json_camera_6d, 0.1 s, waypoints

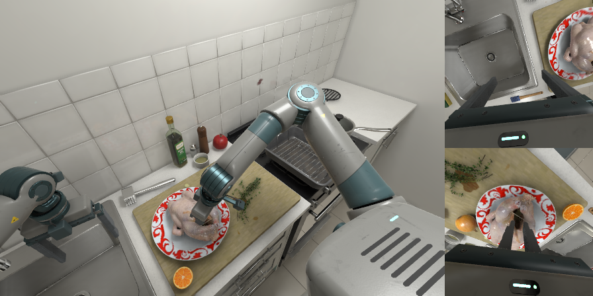R -74 246 731, -23 62 75, -47 60 -64, 23. L -371 268 577, 4 74 67, 88 -35 33, 126. Base. Camera 788, -4 -74 -67
{"right": {"position": [-0.074, 0.246, 0.731], "rotation": [0.852, 0.502, -0.149, -0.469, 0.605, -0.644], "gripper": 0.023}, "left": {"position": [-0.371, 0.268, 0.577], "rotation": [-0.479, -0.570, 0.668, 0.877, -0.348, 0.331], "gripper": 0.126}, "base": [0.000, 0.000, 0.000]}

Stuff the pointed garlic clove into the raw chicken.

{"right": {"position": [-0.074, 0.246, 0.732], "rotation": [0.853, 0.500, -0.149, -0.469, 0.610, -0.639], "gripper": 0.023}, "left": {"position": [-0.371, 0.268, 0.577], "rotation": [-0.482, -0.568, 0.667, 0.875, -0.350, 0.334], "gripper": 0.126}, "base": [0.000, 0.001, 0.001]}
